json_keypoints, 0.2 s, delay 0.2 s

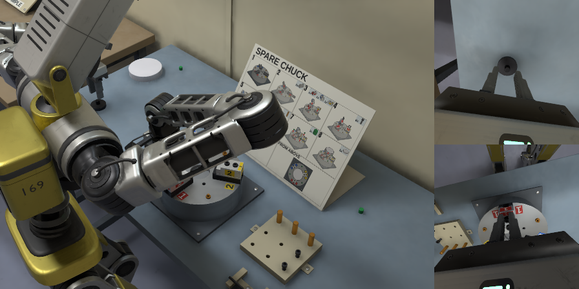R 239 -79 141, 0 1 -100, -20 98 1, 10. L 272 455 57, 0 0 -100, 16 -99 0, 34. Base. Camera -145 -853 1032, 41 61 -68, 82 -57 -1
{"right": {"points": [238.4, -80.0, 260.9, 241.9, -94.1, 140.8, 235.9, -64.4, 141.0]}, "left": {"points": [272.4, 454.7, 177.4, 276.5, 428.7, 57.3, 267.7, 481.8, 57.5]}, "base": [0.0, 0.0, 0.000]}

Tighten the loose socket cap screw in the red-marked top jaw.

{"right": {"points": [240.6, -74.1, 261.9, 233.2, -81.0, 141.9, 246.8, -65.9, 141.9]}, "left": {"points": [272.4, 454.5, 177.6, 276.4, 428.4, 57.5, 267.6, 481.6, 57.7]}, "base": [-0.2, 0.0, 0.000]}
